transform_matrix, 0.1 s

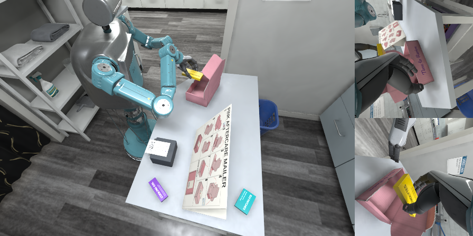R 476 -60 199, 43 -26 -87, 51 86 0, 50, tips 16 15 124, 21 79 125, 4 80 126. L 460 117 102, 74 4 -67, 0 100 5, 36, tips 15 -21 124, 21 -72 125, 4 -72 125. Base. Camera 407 -845 833, -4 59 -81, 100 -4 -8
right matrix: -0.745 0.509 0.432 0.476 0.440 0.861 -0.256 -0.060 -0.502 -0.001 -0.865 0.199; gripper: 0.050; thumb: 0.016 0.015 0.124; index: 0.021 0.079 0.125; middle: 0.004 0.080 0.126
left matrix: -0.672 -0.004 0.740 0.460 0.034 0.999 0.036 0.117 -0.740 0.049 -0.671 0.102; gripper: 0.036; thumb: 0.015 -0.021 0.124; index: 0.021 -0.072 0.125; middle: 0.004 -0.072 0.125
base: 0.000 0.000 0.000

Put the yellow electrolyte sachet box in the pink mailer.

right matrix: -0.745 0.509 0.432 0.484 0.440 0.861 -0.256 -0.056 -0.502 -0.001 -0.865 0.196; gripper: 0.035; thumb: 0.016 0.027 0.123; index: 0.020 0.072 0.124; middle: 0.005 0.075 0.125
left thumb: 0.016 -0.021 0.124
